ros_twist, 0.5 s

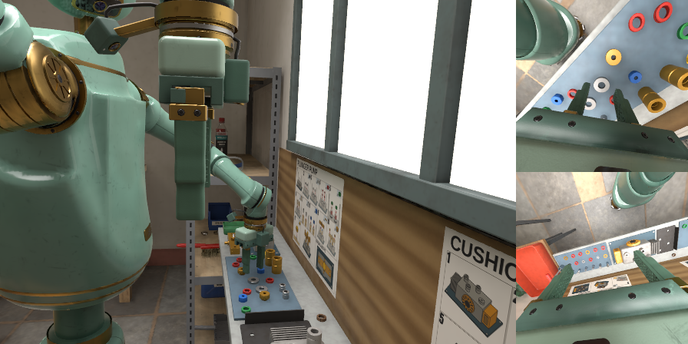R 277 -402 414, 0 0 -100, 0 100 0, 110. L 396 227 47, -1 0 -100, 80 60 -1, 43. Base. Camera 299 -715 480, 11 98 -16, 99 -10 3

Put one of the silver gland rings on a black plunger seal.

right_twist: {linear: {x: 0.000, y: 0.000, z: 0.000}, angular: {x: 0.00, y: 0.00, z: 0.00}}
right_gripper: {position: 0.110}
left_twist: {linear: {x: 0.003, y: -0.010, z: -0.023}, angular: {x: 0.00, y: 0.00, z: 0.00}}
left_gripper: {position: 0.043}
cmd_vel: {linear: {x: 0.000, y: 0.000}, angular: {z: 0.000}}
